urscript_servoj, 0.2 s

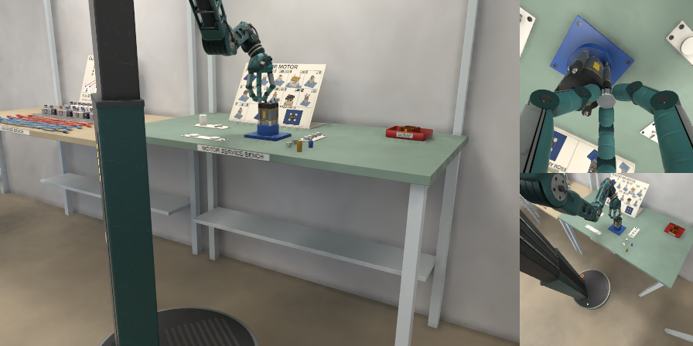R joints -52 35 69 -41 -107 -91, 426 334 1002, 0 0 -100, -67 74 0, 16, tips 0 -16 151, 14 8 151, -14 8 151. Torso joints 826. Base. Camera -227 -1204 1166, 38 89 -26, 92 -39 0
servoj([-0.9118, 0.6166, 1.2017, -0.7227, -1.8716, -1.5947])
rq_move(227)
set_thumb([0.000, -0.016, 0.151])
set_index([0.014, 0.008, 0.151])
set_middle([-0.014, 0.008, 0.151])
set_torso([0.826])
set_base([0.000, 0.000, 0.0000])

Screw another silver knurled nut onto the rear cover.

servoj([-0.9145, 0.5918, 1.2523, -0.7243, -1.8249, -1.6939])
rq_move(225)
set_thumb([0.000, -0.017, 0.151])
set_index([0.015, 0.008, 0.151])
set_middle([-0.015, 0.008, 0.151])
set_base([0.000, 0.000, -0.0002])
